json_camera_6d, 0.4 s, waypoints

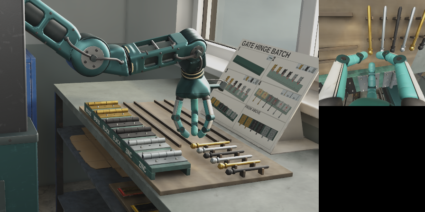R 92 69 1313, 2 99 11, -13 11 -99, 25, tips 0 -21 152, 18 10 152, -18 11 152. Base. Camera 476, 5 -96 -26
{"arm": {"position": [0.092, 0.069, 1.313], "rotation": [0.991, -0.008, -0.136, -0.135, 0.107, -0.985], "gripper": 0.025, "thumb": [0.000, -0.021, 0.152], "index": [0.018, 0.010, 0.152], "middle": [-0.018, 0.011, 0.152]}, "base": [0.000, 0.000, 0.000]}

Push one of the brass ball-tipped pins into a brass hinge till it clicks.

{"arm": {"position": [0.092, 0.099, 1.319], "rotation": [0.993, -0.013, -0.121, -0.119, 0.110, -0.987], "gripper": 0.026, "thumb": [0.000, -0.021, 0.152], "index": [0.018, 0.011, 0.152], "middle": [-0.018, 0.011, 0.152]}, "base": [0.000, 0.000, 0.000]}
